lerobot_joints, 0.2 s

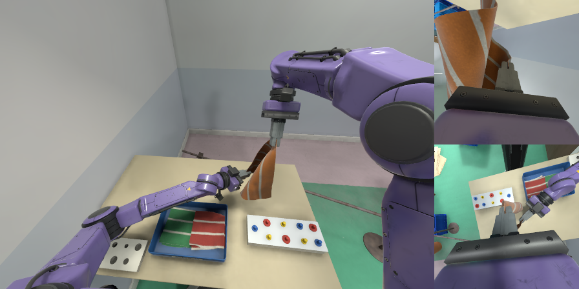R joints 147 -9 2 70 64 -137 61, 471 -158 1226, -52 4 -85, 7 100 0, 2. L joints 44 28 111 107 -144 -33 34, 512 -109 995, 51 -79 -33, 84 55 -1, 2. Torso joints 815. Base. Head 3 44. Camera 132 4 1535, 72 4 -70, 5 -100 0
{"right_j1.pos": 147.2, "right_j2.pos": -9.1, "right_j3.pos": 2.2, "right_j4.pos": 70.5, "right_j5.pos": 63.7, "right_j6.pos": -137.2, "right_j7.pos": 61.3, "right_grip.pos": 2, "left_j1.pos": 43.6, "left_j2.pos": 28.3, "left_j3.pos": 111.1, "left_j4.pos": 107.3, "left_j5.pos": -144.2, "left_j6.pos": -33.3, "left_j7.pos": 33.5, "left_grip.pos": 2, "t1.pos": 815.5, "forward.pos": 0.0, "left.pos": 0.0, "turn_left.pos": 0.0, "pan.pos": 3.1, "tilt.pos": 44.0}

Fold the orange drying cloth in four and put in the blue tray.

{"right_j1.pos": 148.5, "right_j2.pos": -9.9, "right_j3.pos": 2.6, "right_j4.pos": 71.7, "right_j5.pos": 58.5, "right_j6.pos": -134.7, "right_j7.pos": 51.8, "right_grip.pos": 0, "left_j1.pos": 50.4, "left_j2.pos": 33.2, "left_j3.pos": 107.5, "left_j4.pos": 109.5, "left_j5.pos": -133.4, "left_j6.pos": -34.6, "left_j7.pos": 30.7, "left_grip.pos": 0, "t1.pos": 815.5, "forward.pos": 0.0, "left.pos": 0.0, "turn_left.pos": 0.0, "pan.pos": 3.1, "tilt.pos": 44.0}
